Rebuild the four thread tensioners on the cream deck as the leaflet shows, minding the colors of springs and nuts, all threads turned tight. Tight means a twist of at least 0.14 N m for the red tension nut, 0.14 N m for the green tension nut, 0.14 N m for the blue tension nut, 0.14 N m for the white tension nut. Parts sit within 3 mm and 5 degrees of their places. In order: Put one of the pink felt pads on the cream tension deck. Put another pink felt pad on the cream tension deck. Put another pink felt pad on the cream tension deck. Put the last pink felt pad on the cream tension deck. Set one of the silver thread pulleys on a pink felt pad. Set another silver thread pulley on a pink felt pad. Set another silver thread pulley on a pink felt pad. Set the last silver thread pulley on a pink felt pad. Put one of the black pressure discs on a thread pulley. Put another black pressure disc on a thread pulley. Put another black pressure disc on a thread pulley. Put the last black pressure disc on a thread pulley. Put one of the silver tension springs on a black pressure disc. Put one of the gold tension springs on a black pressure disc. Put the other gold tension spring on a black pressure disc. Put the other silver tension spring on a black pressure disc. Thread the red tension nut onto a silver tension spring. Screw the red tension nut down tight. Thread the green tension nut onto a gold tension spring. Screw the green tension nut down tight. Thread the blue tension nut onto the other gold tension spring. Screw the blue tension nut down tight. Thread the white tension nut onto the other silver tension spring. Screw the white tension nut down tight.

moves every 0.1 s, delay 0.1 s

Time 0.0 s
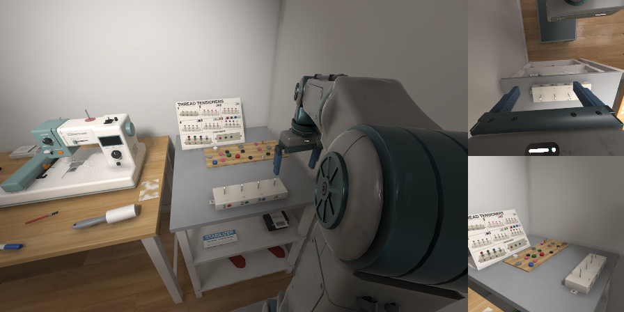C535 R546591360500600500403500477110e527527274

hold
B504500500
B515500500
B530500500
B544500500
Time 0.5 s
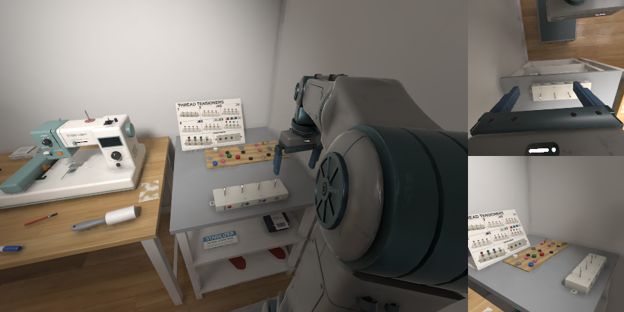C535 R546591360500600500403500477110e527527275

B555500500
B561500500
B563500500
B560500500
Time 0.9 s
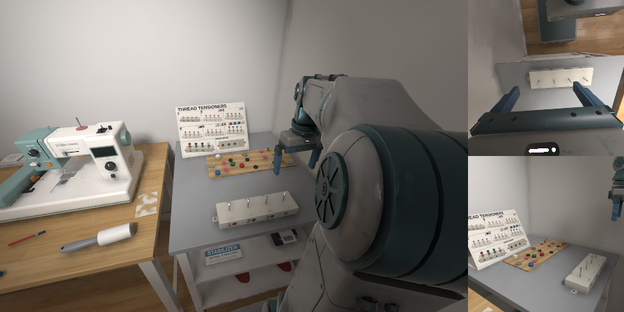C535 R546591360500600500403500477110e528527271

B554500500
B543500500
B529500500
B513500500
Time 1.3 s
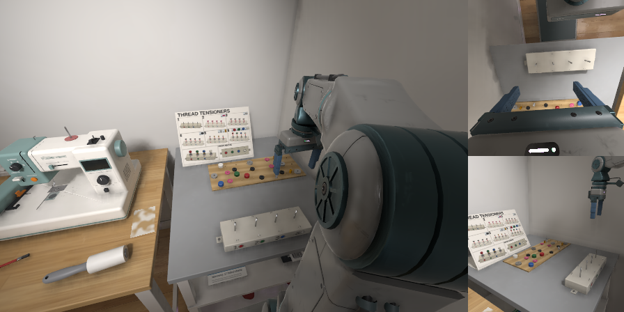C535 R546592360500600500403500477110e527527274

hold
hold
hold
hold
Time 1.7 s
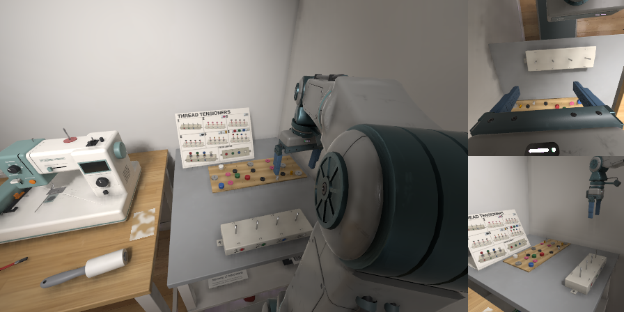C535 R546591360500600500403500477110e527527274

hold
hold
R490509511500500500460
R480518521500500500460
R473526530500500500460
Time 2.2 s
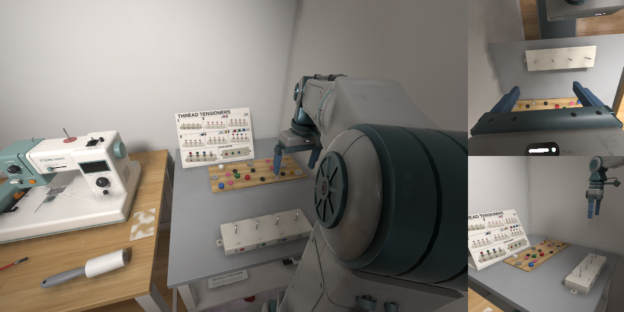C535 R543594363500600500403500477081e527527279

R471528532500500500466
R470530533
R469530534
R470530534501501501500
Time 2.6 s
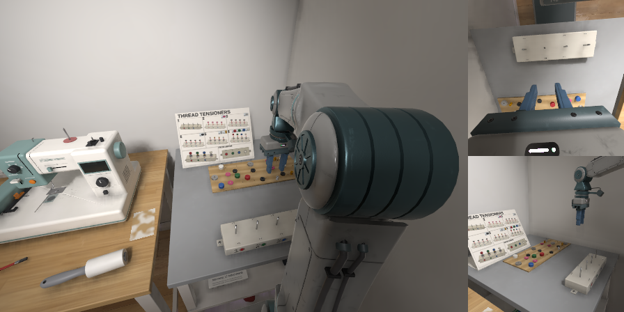C535 R532605376501600499403501477036e526529292

R470529533
R470529533
R469529533
R470530534
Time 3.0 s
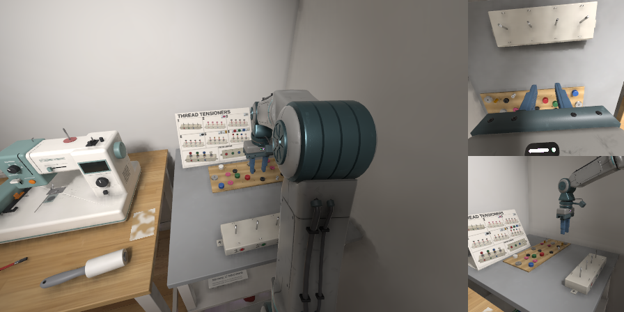C535 R521616388500600500403500477036e524532304

R470530534
R470530533500501500500
R470529533
R471531532
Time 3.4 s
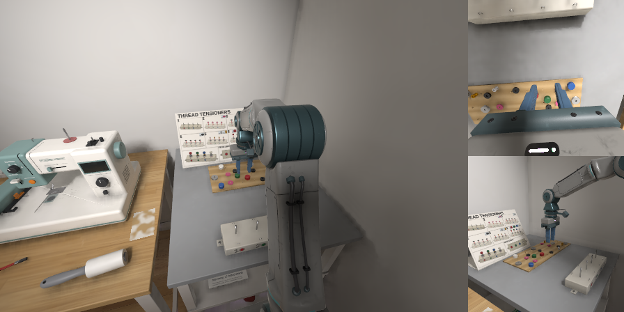C535 R509628402500600500402500478036e519540320

R473532530501500501500
R479531522
R487526514
R494515507
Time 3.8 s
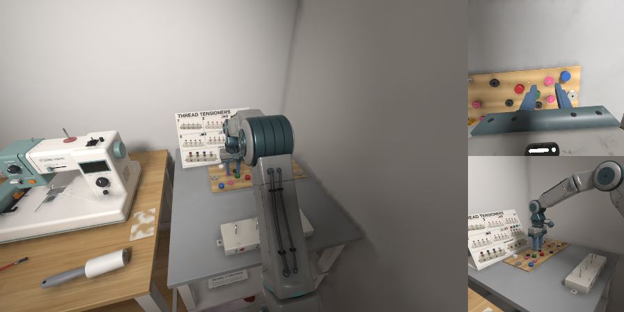C535 R498643415500600500402500478036e513551335

R498505503
hold
hold
hold
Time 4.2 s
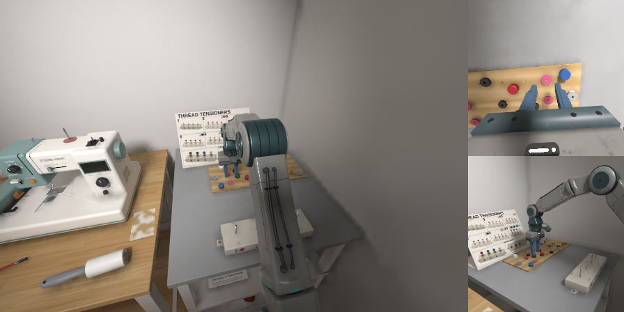C535 R497645416500600500402500478036e513552336

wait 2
R500509500
R499519500
R499524500
R499522500
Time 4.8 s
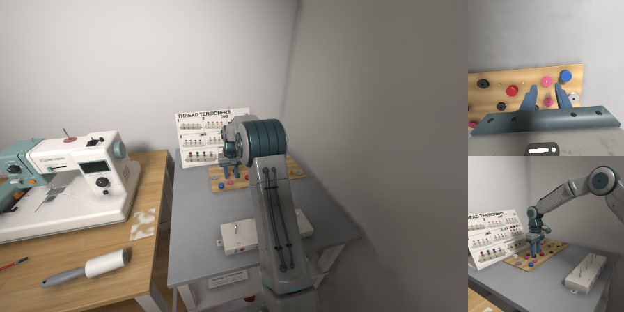C535 R496650416500600500402500478036e512554338

R499518500
R499515500
R500508500
hold
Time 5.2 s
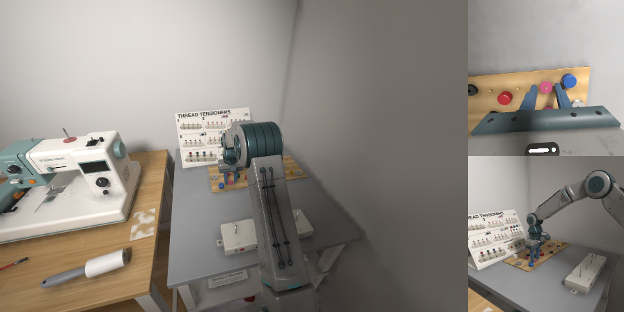C535 R496657416500600500402500478036e512556340

hold
R500500500500501500464
hold
R500500500500500500500
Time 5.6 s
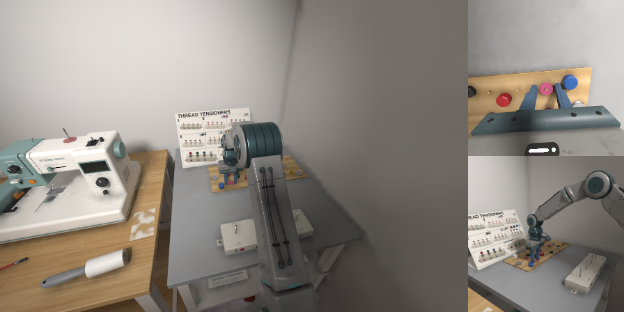C535 R496658416500600500402500479027e512556340

hold
hold
hold
R500489500
R500478498
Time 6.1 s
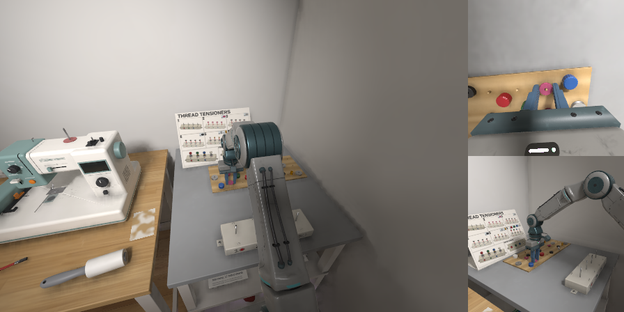C535 R496657416500600500402500478027e512556340

R501469490
R502468479
R503470466
R503473457
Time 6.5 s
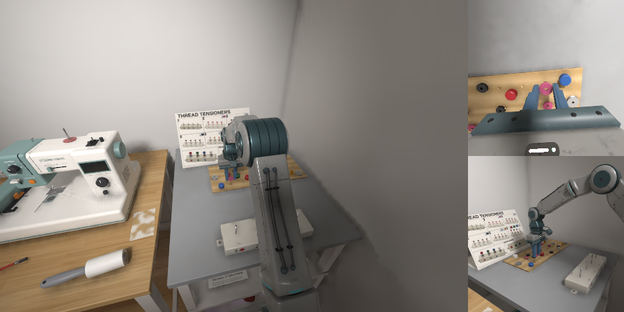C535 R497647412500600500402500479027e513550334

R504475452
R504477450
R505479450
R505482449
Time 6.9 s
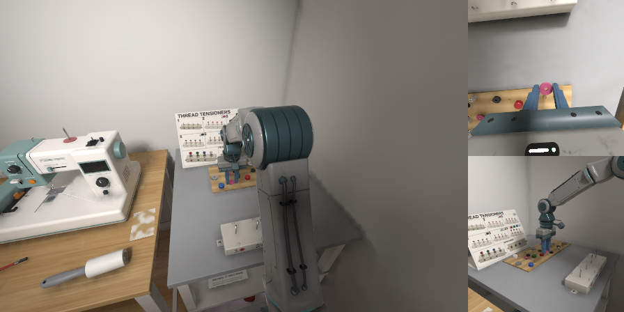C535 R498635391500600501402500479027e517536312

R505487448499500499500
R504493446
R504497446
R505500446
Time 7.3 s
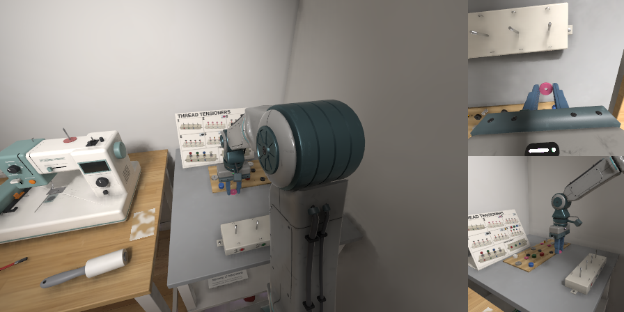C535 R499631369500600501402500479027e521529292

R505502448
R505506452
R503511464
R502515476
